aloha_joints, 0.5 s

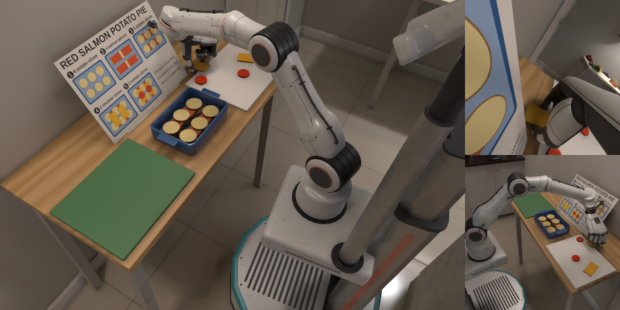R joints 20 38 72 -64 81 70, 665 -366 23, -2 -1 -100, -16 -99 2, 27, tips 21 33 176, 22 101 178, 9 62 102, -14 57 91, -30 56 82. Torso joints 391. Base. Camera 97 678 909, 23 -59 -77, -92 -39 3
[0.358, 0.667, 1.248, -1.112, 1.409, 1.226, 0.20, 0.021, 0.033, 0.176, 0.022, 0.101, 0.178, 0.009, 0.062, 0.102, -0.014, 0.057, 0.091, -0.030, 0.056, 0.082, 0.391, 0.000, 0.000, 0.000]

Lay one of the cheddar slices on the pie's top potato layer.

[0.361, 0.602, 1.240, -1.120, 1.477, 1.149, 0.09, 0.021, 0.036, 0.176, 0.022, 0.098, 0.177, 0.009, 0.062, 0.098, -0.015, 0.058, 0.088, -0.030, 0.057, 0.080, 0.391, 0.000, 0.000, 0.000]
